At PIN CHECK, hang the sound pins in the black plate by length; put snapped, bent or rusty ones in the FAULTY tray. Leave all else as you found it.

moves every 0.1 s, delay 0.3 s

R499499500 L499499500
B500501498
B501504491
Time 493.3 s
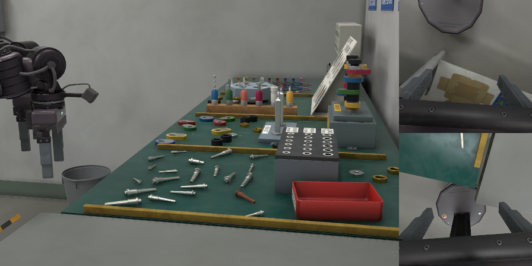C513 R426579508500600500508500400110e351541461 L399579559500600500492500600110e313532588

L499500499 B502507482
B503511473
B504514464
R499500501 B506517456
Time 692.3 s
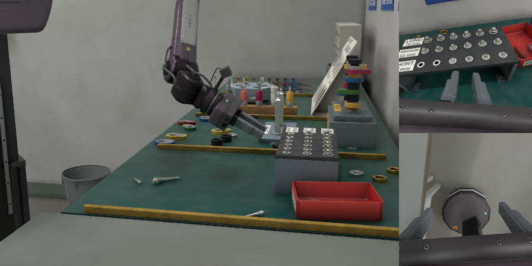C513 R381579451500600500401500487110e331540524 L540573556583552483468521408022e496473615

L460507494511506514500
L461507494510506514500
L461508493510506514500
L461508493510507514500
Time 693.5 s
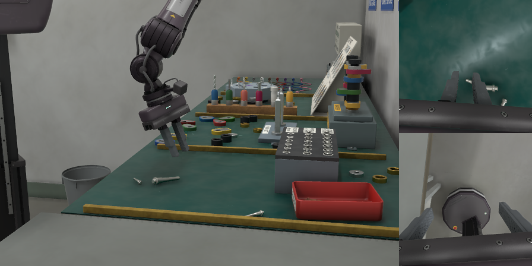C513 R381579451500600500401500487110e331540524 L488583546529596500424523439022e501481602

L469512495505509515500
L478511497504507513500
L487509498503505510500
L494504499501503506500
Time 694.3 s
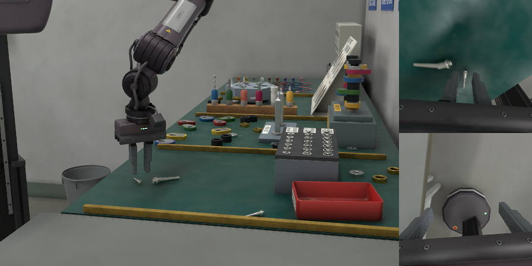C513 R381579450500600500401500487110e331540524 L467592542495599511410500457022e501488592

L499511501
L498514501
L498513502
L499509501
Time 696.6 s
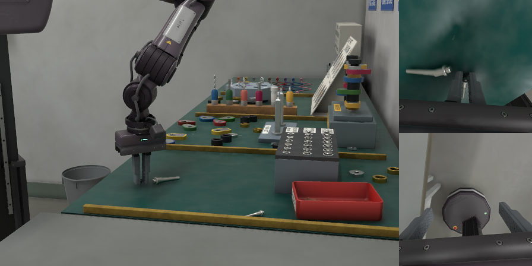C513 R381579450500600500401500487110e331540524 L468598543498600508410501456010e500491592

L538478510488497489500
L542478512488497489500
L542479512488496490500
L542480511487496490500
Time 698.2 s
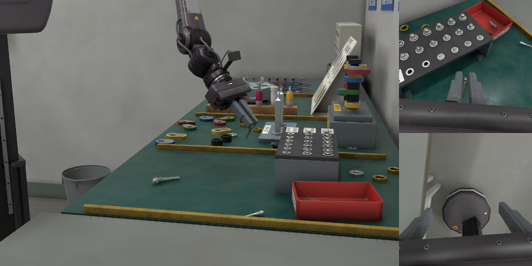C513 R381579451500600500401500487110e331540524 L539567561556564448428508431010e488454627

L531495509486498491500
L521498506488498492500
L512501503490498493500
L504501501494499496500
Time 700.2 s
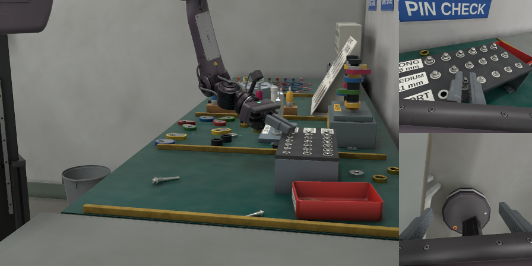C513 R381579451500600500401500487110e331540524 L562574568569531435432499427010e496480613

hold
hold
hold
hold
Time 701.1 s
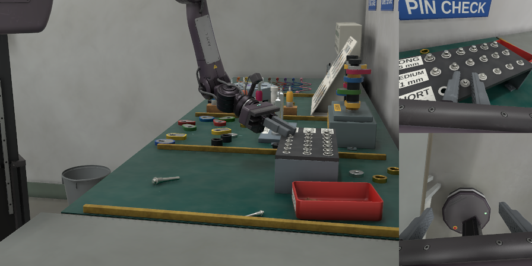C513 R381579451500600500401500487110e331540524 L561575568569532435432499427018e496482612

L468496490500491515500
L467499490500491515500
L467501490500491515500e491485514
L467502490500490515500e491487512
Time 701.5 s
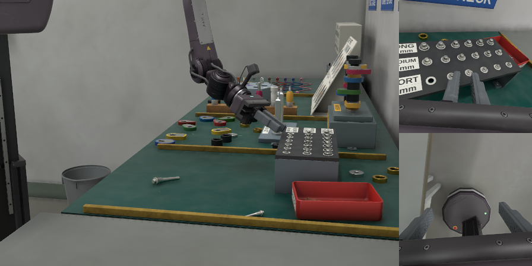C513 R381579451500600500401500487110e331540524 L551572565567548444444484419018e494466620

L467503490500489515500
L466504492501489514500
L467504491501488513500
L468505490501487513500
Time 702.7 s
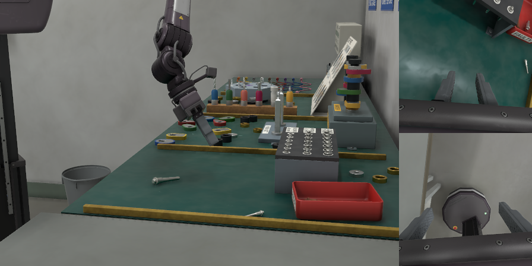C513 R381579451500600500401500487110e331540524 L508579552548586482512473405034e493465621

L468509492505483508500
L468509492505483507500
L468510492506483506500e510530448
L467511493506483506500e504527447
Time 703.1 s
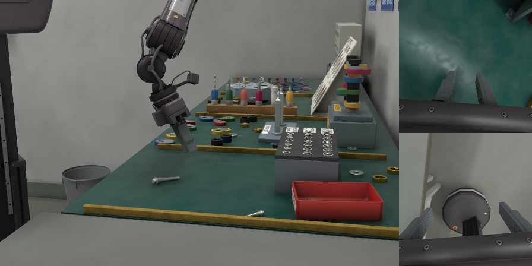C513 R381579451500600500401500487110e331540524 L496582548541591495534480408034e499473611

L468512493507483505500e501523448
L470513494507483504500e499516450
L479512496506485503500e498507459
L487509499505489502500e498502472
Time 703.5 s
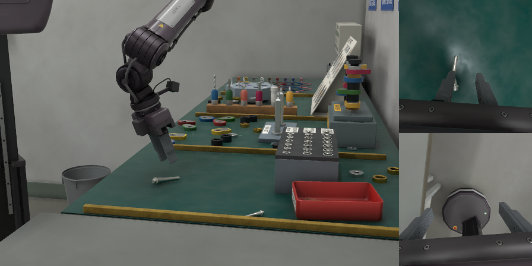C513 R381579450500600500401500487110e331540524 L483587544531594511558491419034e503486590

L494505500503494502500e499500486
hold
hold
hold
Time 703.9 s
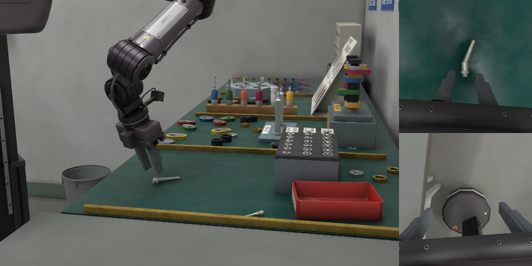C513 R381579450500600500401500487110e331540524 L475592543524594525572500431034e502490572

hold
hold
hold
L499500501
L499500501
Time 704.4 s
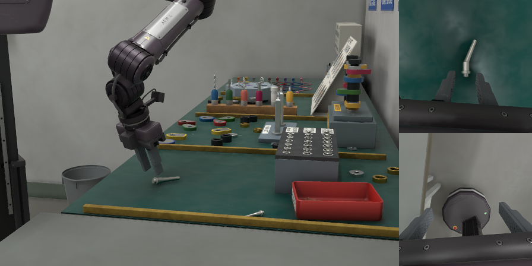C513 R381579451500600500401500487110e331540524 L475592543523594525573501431034e502490572

hold
hold
L500506501500497499500e500500496
L501512501500494499500e500498492
L501513501500495500500e500496490
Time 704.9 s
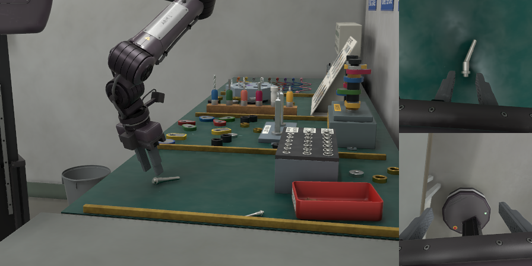C513 R381579451500600500401500487110e331541524 L475592543523594525573501431034e502490572

L501512502e500496490
L500509502
L499506501
L499503501
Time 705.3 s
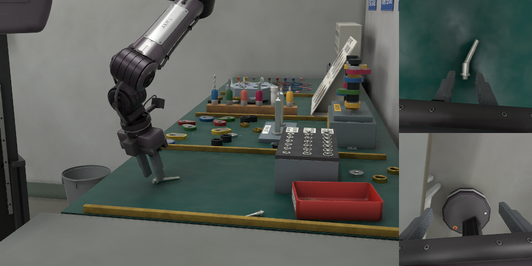C513 R381579450500600500401500487110e331540524 L476596543522594527577500436034e501489569

hold
hold
L499499500499500500466
hold
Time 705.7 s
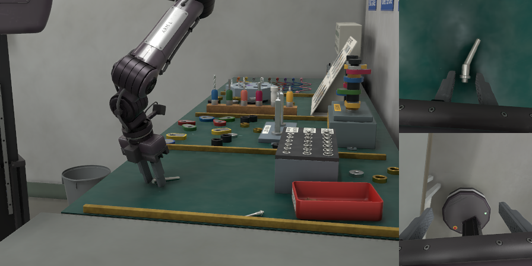C513 R381579451500600500401500487110e331540525 L476600543522594527577500436034e501489567

hold
hold
hold
hold
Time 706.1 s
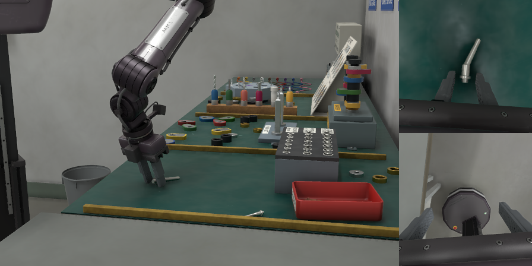C513 R381579451500600500401500487110e331540524 L476600543522594526577500436034e501489568

hold
hold
hold
hold
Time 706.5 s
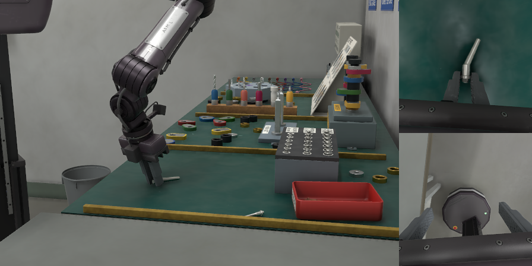C513 R381579451500600500401500487110e331540524 L476600543522594526577500436017e501489568

L500494500500504501500
L502488499499509501500
L509483495499512501500
L517479491499513502500
L526478486499514502500
L534479482499514501500
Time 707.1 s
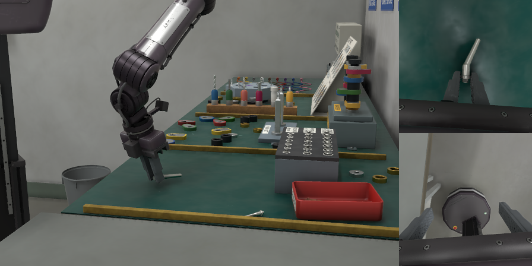C513 R381579450500600500401500487110e331540524 L478596543523595523571500429017e502488569

L538481480499513501500
L539484480499513501500e502486507
L539486479499514500500e502487504
L540488478499514500500e501491501
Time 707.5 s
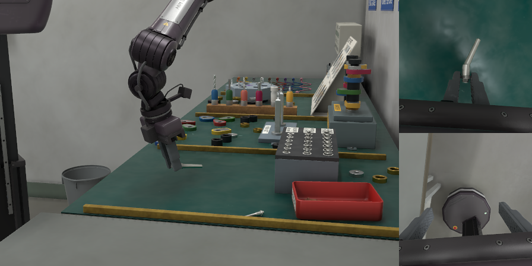C513 R381579451500600500401500487110e331540524 L493586535524596516552501415017e505478577

L540490479499514500500e501492500
L540491479499514499500
L541492478499514499500
L540493478500514499500
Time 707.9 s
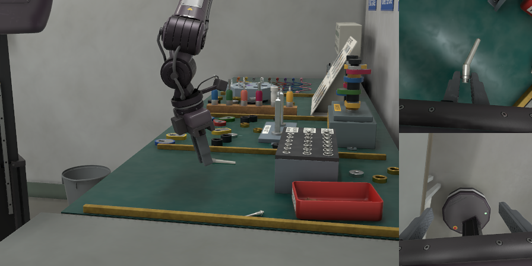C513 R381579451500600500401500487110e331540524 L509582526526596511536501407017e506475579

L540494478500514499500
L540495478499514499500
L540496478499514498500
L540498478499514498500
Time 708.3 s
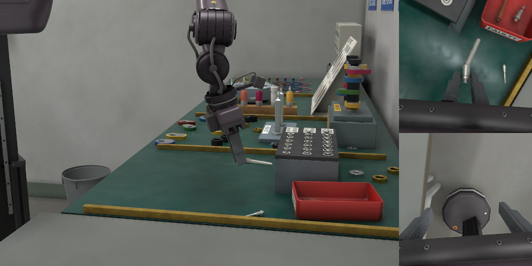C513 R381579451500600500401500487110e331540525 L530579515528596504512500401017e506472575

L540501479500514498500e496503472
L539503479500514498500e494506468
L534505481499514497500e492510471
L526509486499513497500
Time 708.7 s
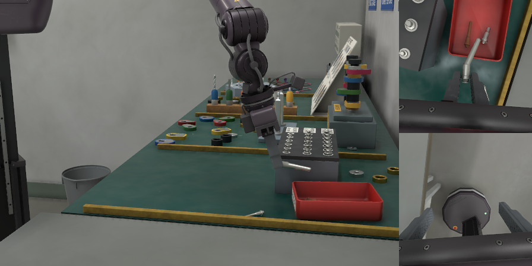C513 R381579451500600500401500487110e331540525 L546579506529596497494499400017e505473570

L516511492500512497500
L506510497500511497500
L500505500
L498501501500502499500
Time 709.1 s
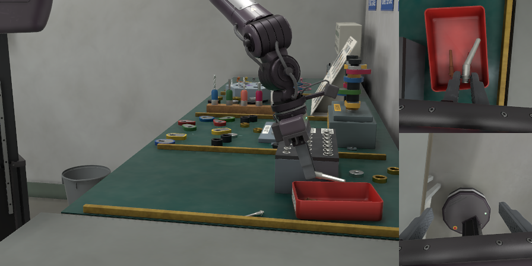C513 R381579450500600500401500487110e331540525 L561583498531594490471500404017e502477557

hold
L498499500500500500500
hold
L498499501
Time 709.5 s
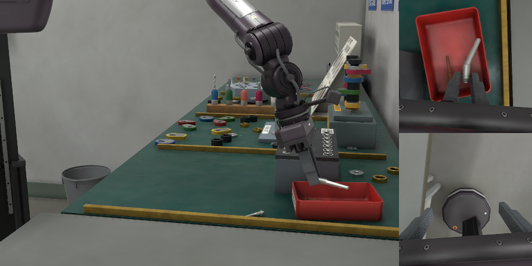C513 R381579451500600500401500487110e331540525 L562585498533594488465500406017e502478557

L498501501
L498504502
L498507501
L498509501
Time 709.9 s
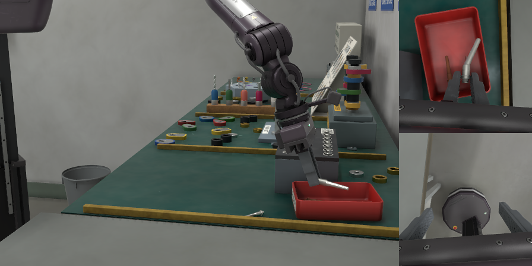C513 R381579450500600500401500487110e331540525 L562585498532594488466500406017e501478557

L498510501
L498509500
L498509500
L498508501
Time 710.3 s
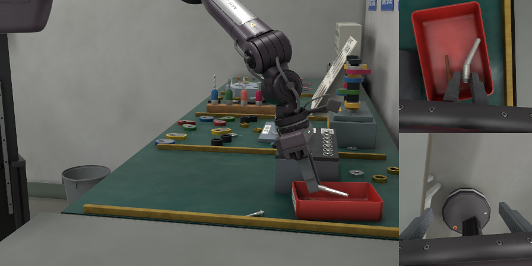C513 R381579451500600500401500487110e331540525 L562589498532594488466500406017e500481556

L498507501
L498505501500500500510
L498501501500500500508
hold
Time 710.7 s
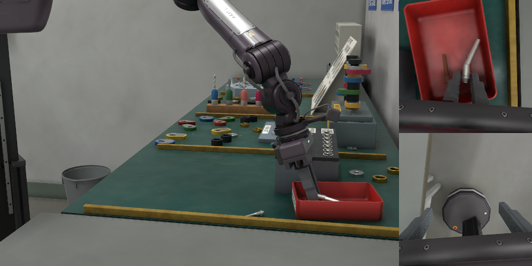C513 R381579451500600500401500487110e331540525 L562594498532594488466500406017e498485553

hold
hold
hold
hold
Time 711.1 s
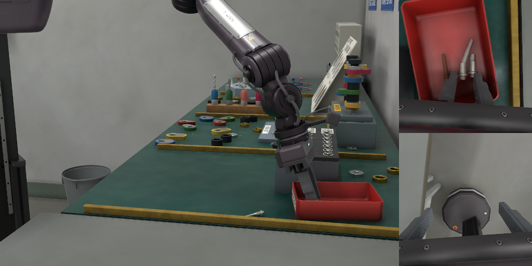C513 R381579451500600500401500487110e331540525 L562595498532594488466500406027e498486552

hold
hold
hold
L497498501
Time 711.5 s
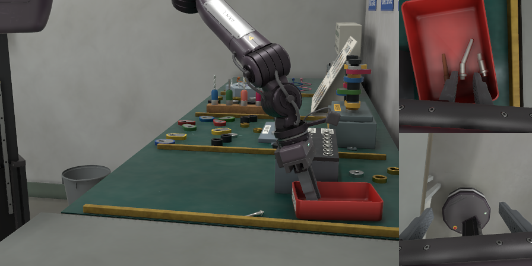C513 R381579451500600500401500487110e331540525 L562595498532594488466500406025e498486552

hold
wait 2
L498492501500495500500
L496486501500490501500
L490480500500486501500
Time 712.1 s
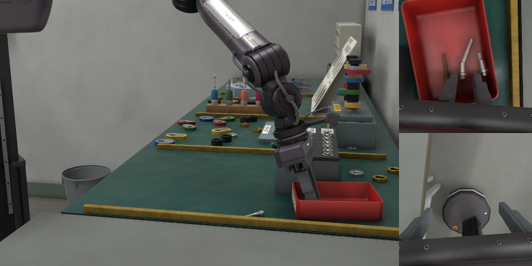C513 R381579451500600500401500487110e331540525 L561595498532594488466500406025e498486553

L482476499500484501503
L471478497500483501500
L462484495501482501500
L458493494501482500500
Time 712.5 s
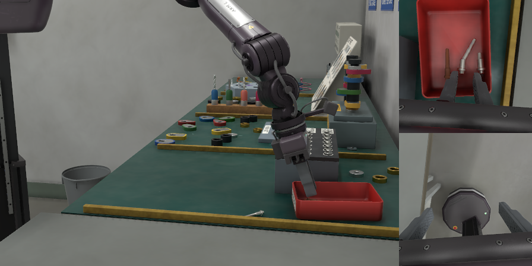C513 R381579451500600500401500487110e331540525 L558587497533594494485499401025e500481554

L458502494501483500500
L464511495500483500500e492509482
L473517497500483499500
L485516499500485499500
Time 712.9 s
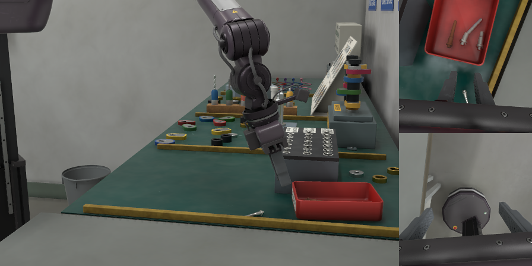C513 R381579451500600500401500487110e331540525 L543583495532595503509500400028e501479555

L494513501501488499500
L498507501500493499500
L498501501
L499499502500500500500
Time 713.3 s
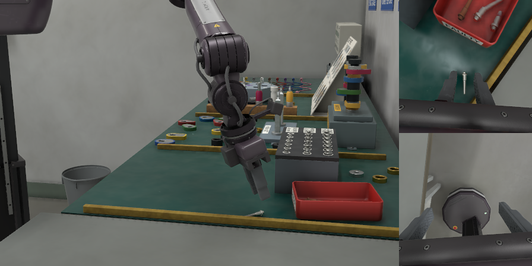C513 R381579450500600500401500487110e331541525 L534590494532594511532500405028e497484548

hold
hold
hold
hold
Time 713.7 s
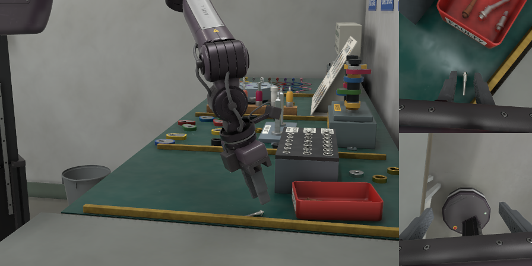C513 R381579451500600500401500487110e331541525 L534592494532594512536500407028e495486546

L499498500
hold
L499499500
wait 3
L499498501501505501500
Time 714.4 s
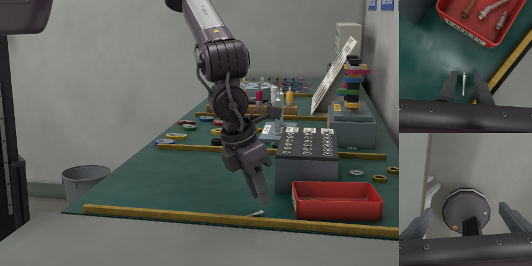C513 R381579451500600500401500487110e331541525 L534592494532594512536500407028e495486545

L499498501503510502500
L499498501504513504500
L498498501504516505500
L499498501504517504500
L499499501504517504500
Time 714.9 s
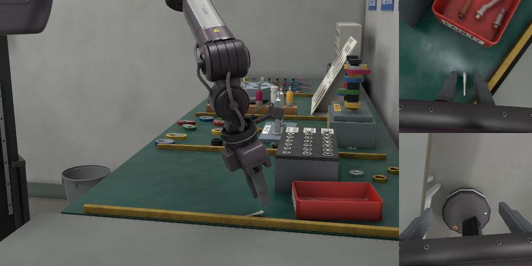C513 R381579451500600500401500487110e331541525 L534592494531594512526504404028e495485545

L499499501504517504500
L499498501503517504500
L499498501503517505500
L499499502503517504500
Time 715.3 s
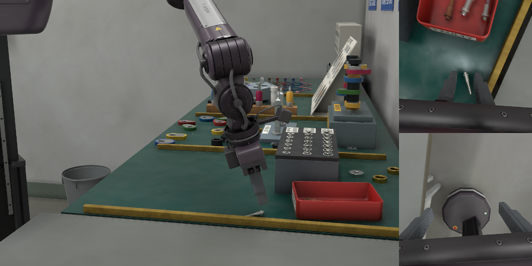C513 R381579451500600500401500487110e331541525 L534592494527596511503510401028e495484545

L499499501503518504500
L499499501503518504500
L499498501503517504500
L499499502503517504500
